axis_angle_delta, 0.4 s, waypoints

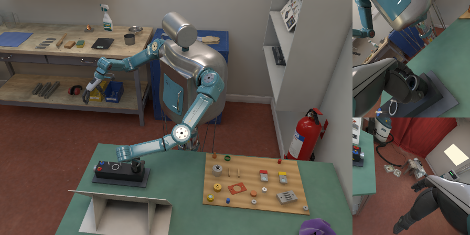R 472 -315 249, 0 0 -100, 100 0 0, 96, tips 15 -12 123, 21 106 124, 4 106 125. L 475 174 107, -1 0 -100, 63 78 0, 44, tips 20 -17 125, 23 -76 125, 6 -76 125. Base. Camera 866 1157 1283, -43 -64 -64, -83 56 -1

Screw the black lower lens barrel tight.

right position: 0.0 0.0 0.0
left position: 0.0 0.0 0.0; rotation: -0.01 0.00 -1.00 14.0; gripper: 2.9; thumb: -0.8 -2.4 -0.6; index: 0.0 1.2 -0.2; middle: 0.1 1.1 -0.3
base: 0.0 0.0 0.0
